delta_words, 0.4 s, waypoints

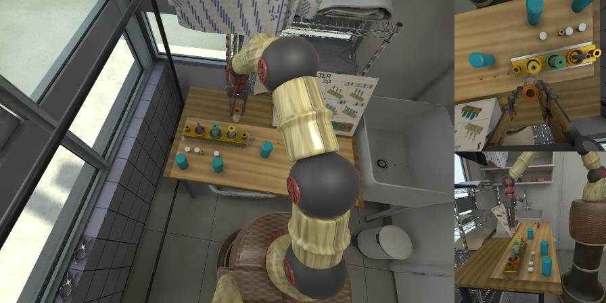R 50 852 633, 1 100 -1, -95 1 31, 35. Base. Camera 1070, 0 90 44, 100 0 0

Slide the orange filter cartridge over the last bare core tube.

R left 147 up 27 away 5 tipaway 0 close 35 B500500500
